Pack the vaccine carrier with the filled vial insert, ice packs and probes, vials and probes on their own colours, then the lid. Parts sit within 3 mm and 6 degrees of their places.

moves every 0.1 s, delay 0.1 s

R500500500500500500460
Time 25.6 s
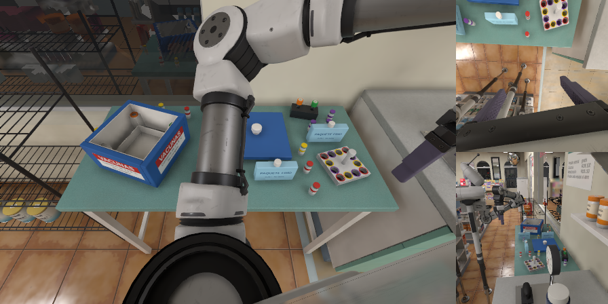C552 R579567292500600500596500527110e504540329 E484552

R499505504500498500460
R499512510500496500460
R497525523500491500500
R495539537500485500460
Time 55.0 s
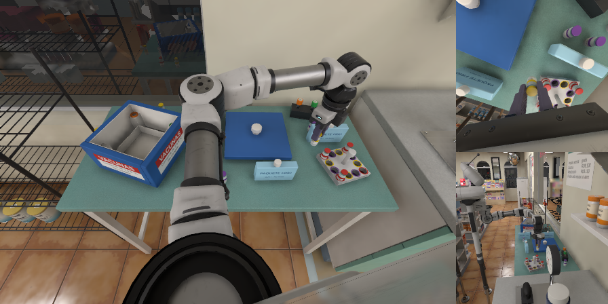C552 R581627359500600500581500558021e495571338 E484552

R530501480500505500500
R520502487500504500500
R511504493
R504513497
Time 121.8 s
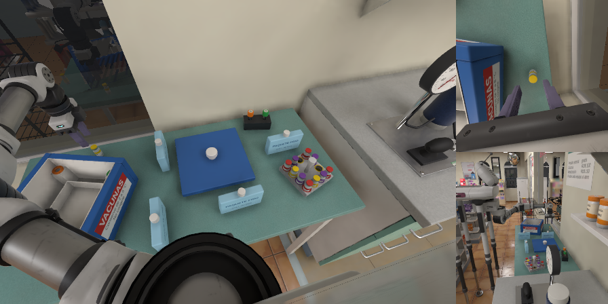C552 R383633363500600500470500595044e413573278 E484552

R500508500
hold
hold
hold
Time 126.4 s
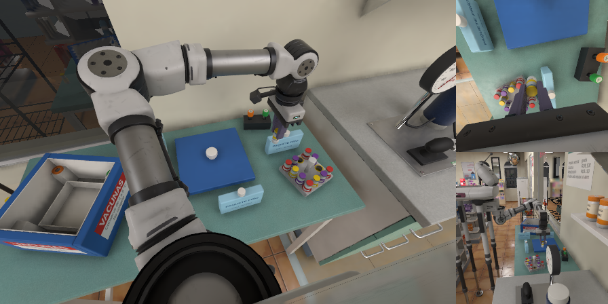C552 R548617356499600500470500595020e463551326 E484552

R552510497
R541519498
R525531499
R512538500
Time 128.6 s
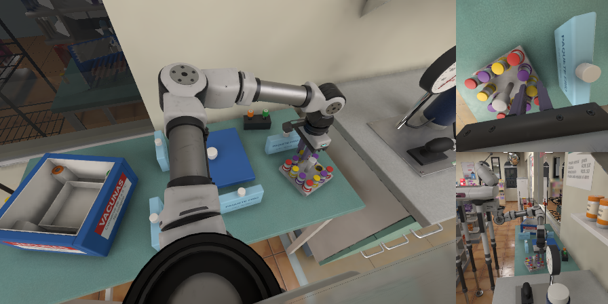C552 R567643355500600500470500595020e480564336 E484552

R500504500
R500503500500500500511
hold
hold
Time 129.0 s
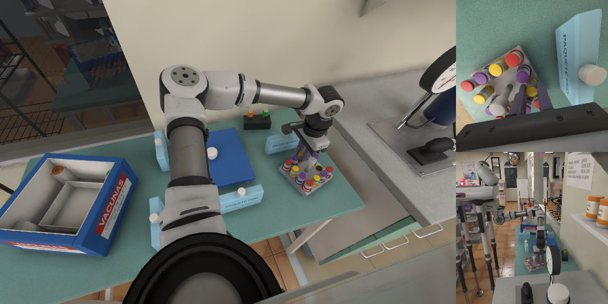C552 R567644355500600500470500595020e481565336 E484552

hold
hold
hold
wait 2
R500493500
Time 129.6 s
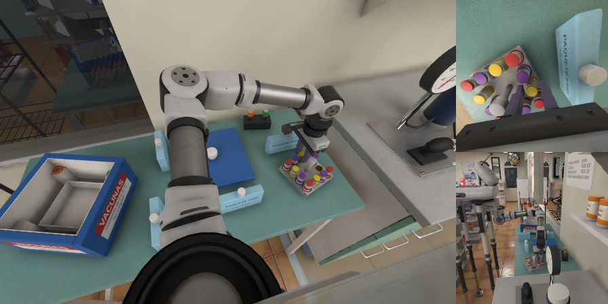C552 R567644355500600500470500595031e481565336 E484552

R498484500
R491470499
R481459497
R467455493
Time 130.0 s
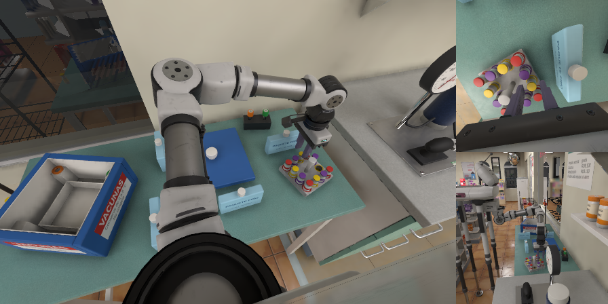C552 R562632354500600500470500595031e476558333 E484552

R453457491
R444469490
R440482489e444493469
R438492488
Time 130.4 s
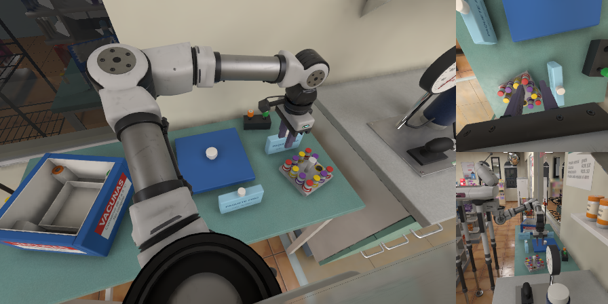C552 R540618350500600501470500595031e454550322 E484552

R437498488
R438500489
R438501489
R438501489
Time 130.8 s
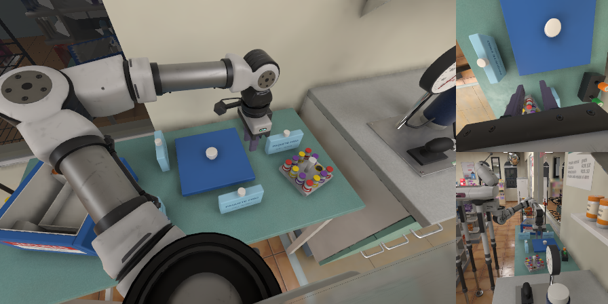C552 R512618345500600500470500595031e432551303 E484552

R438501488
R438500488
R438500488
R438500489
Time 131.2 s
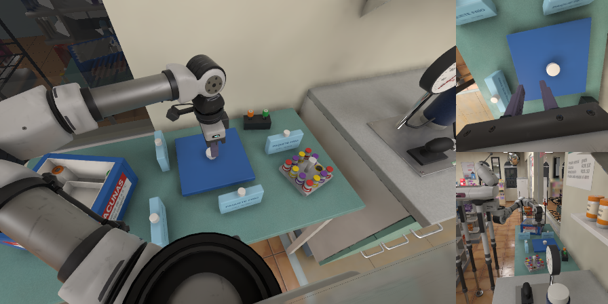C552 R485618340500600500470500595031e417555280 E484552

R438500489
R438500488
R438500488500500500513
R438500489
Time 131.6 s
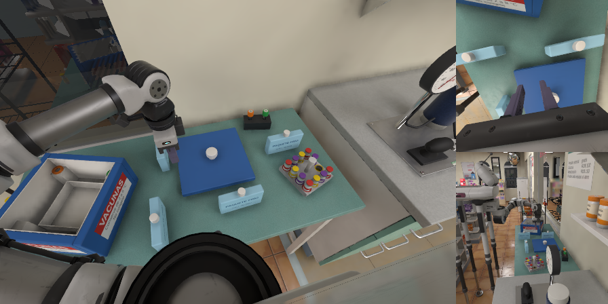C552 R458618335501600500470500595031e411559257 E484552

R438500489
R438500488
R438500488
R439500489
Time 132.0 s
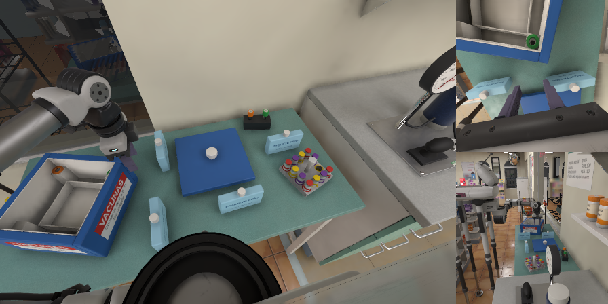C552 R431618330501600500470500595044e410562242 E484552

R439501489
R439501488
R439500488
R438500489
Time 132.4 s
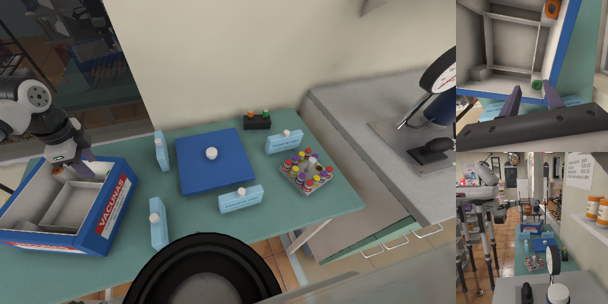C552 R404618324501600500470501595044e410565234 E484552

R438500489
R439500489
R439500489
R439500490501500501500
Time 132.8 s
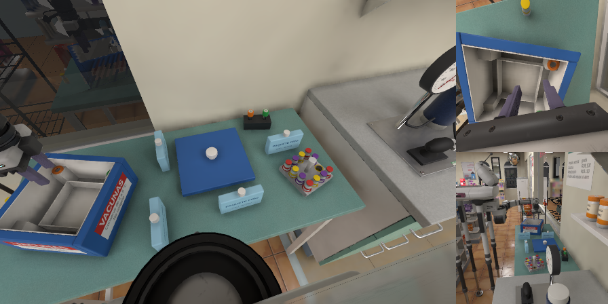C552 R377618319501600499470501595044e410566236 E484552

R439500490
R441500490
R445502491
R457507493
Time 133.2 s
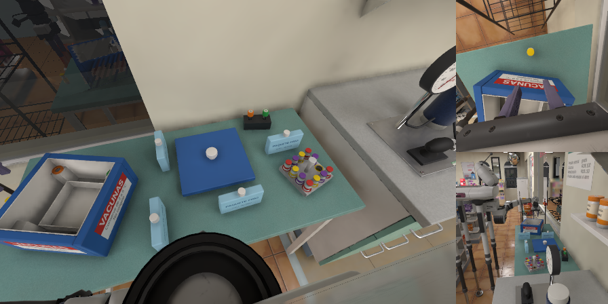C552 R351618314501600500470500595044e409568245 E484552

R469514496
R483526499
R493534501
R498533502
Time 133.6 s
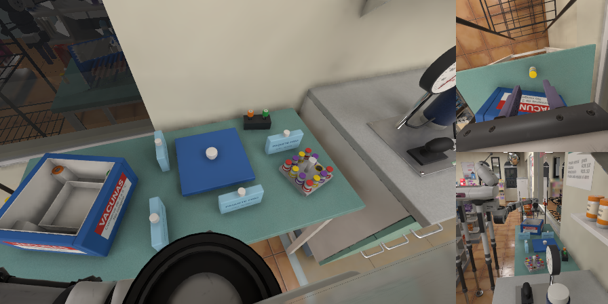C552 R342628313500600500470500595044e408573251 E484552

R499526501
R500517500
R500508501
hold
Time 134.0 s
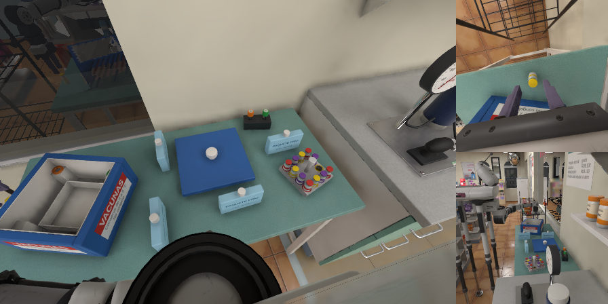C552 R342636313500600500470500595044e408577251 E484552

hold
hold
R501504501
R502509502500499500500
R501516502
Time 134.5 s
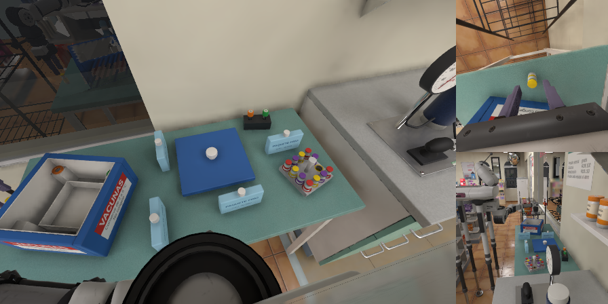C552 R342638313500600500469500595044e408578251 E484552

R500518501
R500515500
R500510499500500500468
R500505500
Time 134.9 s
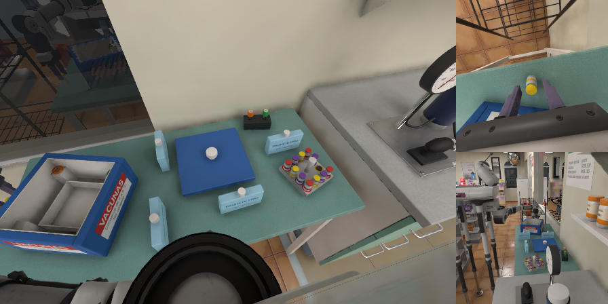C552 R342645314500600500469500595044e408581251 E484552

R500502500
hold
hold
hold
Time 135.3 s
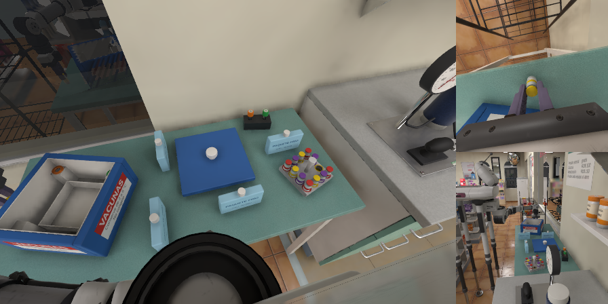C552 R342645314500600500469500595021e408582251 E484552

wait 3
R500493500
R500483500
R500469500
R500458500
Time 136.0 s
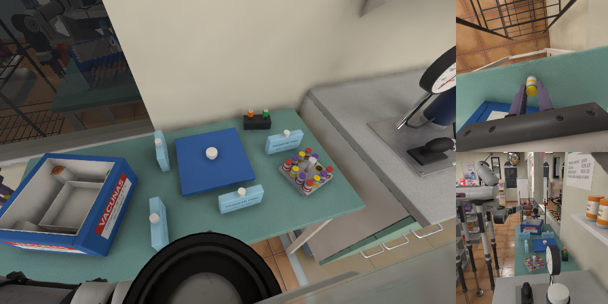C552 R342640314500600500469500595021e408578251 E484552

R500451500
R500450500
R501454500
R501461500
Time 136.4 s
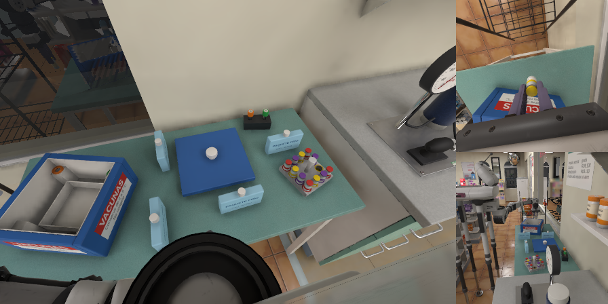C552 R342619314500600500469500595021e409567253 E484552

R506475501500501500500
R513487502500502500500
R526495503500503500500
R539498505500504500500
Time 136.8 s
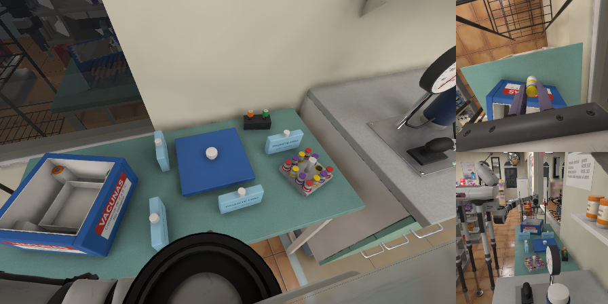C552 R346609314500600500471500596021e409563248 E484552

R551500507500505499500
R559500508500505499500
R563500509500506499500
R564500509500506499500
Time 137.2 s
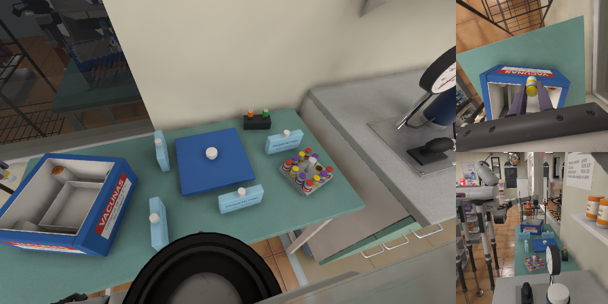C552 R369609317499600500478500598021e410562236 E484552

R564500509500506499500
R564500509500506499500e501501493
R564500509500506499500
R564501509500506499500
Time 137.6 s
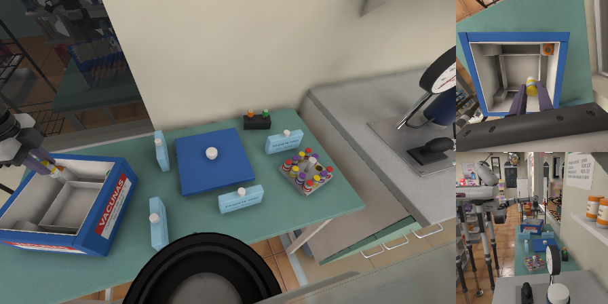C552 R397609321499600500487500599021e411561232 E484552

R564501509500506499500
R564500510500506499500
R563500510500506499500
R564500509500506499500
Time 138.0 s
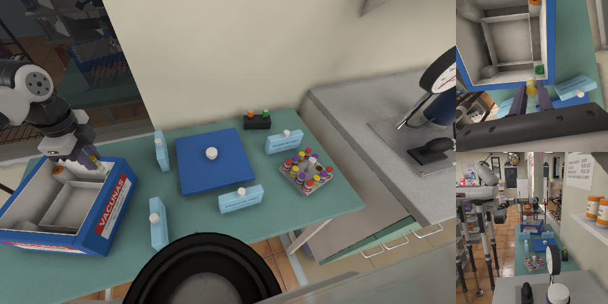C552 R425609325500600500496500600021e411559237 E484552

R564500509500506500500
R564500509500506500500
R564500510500506499500
R563500510500506499500
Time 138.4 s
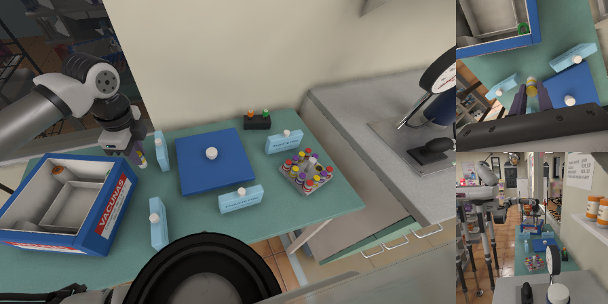C552 R452609328499600500505500600021e411555250 E484552

R563500509500506499500
R564500509500506499500
R564500509500506499500
R563500509500506500500
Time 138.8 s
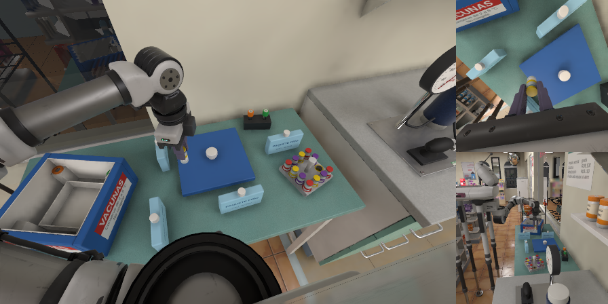C552 R480609332500600500514500599021e416550273 E484552

R563499509500506500500e523501560
R563499509500506499500e528507561
R563500509500506499500e535501557
R563500509500506499500
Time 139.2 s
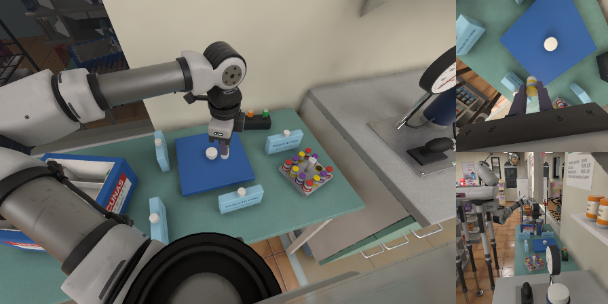C552 R508609336500600500523501597021e429550299 E484552

R563500508500506500500
R563500509501506500500e548510550
R563500509501506499500e550515546
R558500508500505499500e550508536
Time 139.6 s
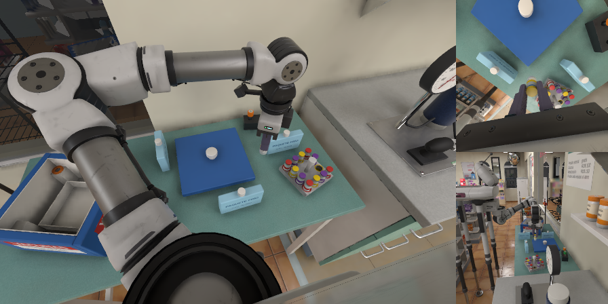C552 R535609340500600500532500595021e451552320 E484552

R536500504500503500500e532500519
R512500501
hold
hold
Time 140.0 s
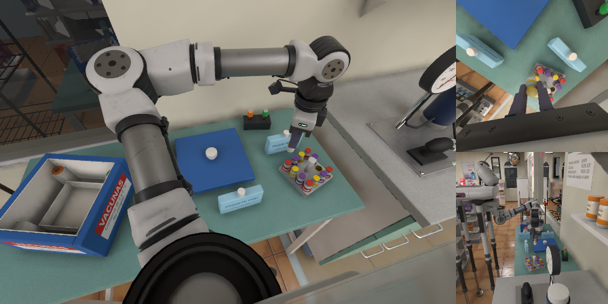C552 R548610341500600500536500593021e459552325 E484552

hold
hold
R526500504500503500500
R553501508500505500500
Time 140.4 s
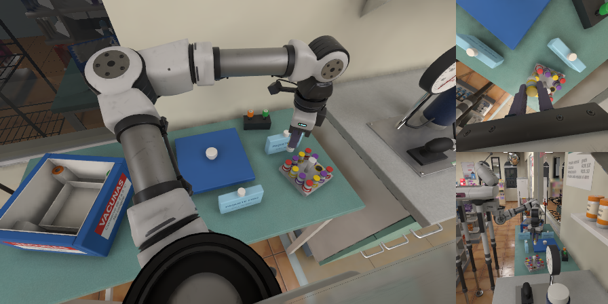C552 R549610342500600500536500593021e463552327 E484552

R563506508500506500500
R557513508500505499500
R545526506501504499500
R533539505501503500500
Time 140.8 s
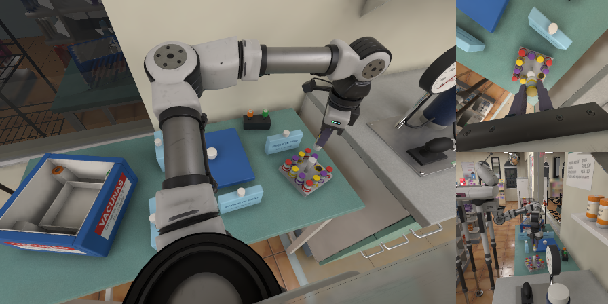C552 R574614345500600499543501590021e487555335 E484552

R519546503
R508545502
R501537501
R500528500
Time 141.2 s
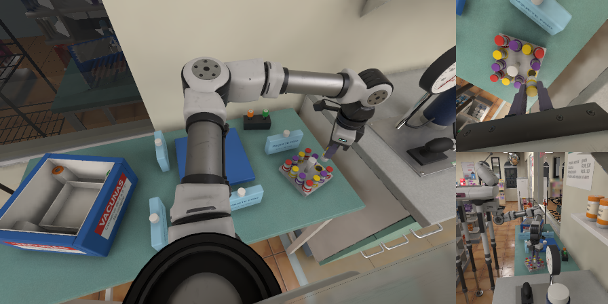C552 R582632346499600500545500589021e492564337 E484552

R500517500
R500508500
hold
hold
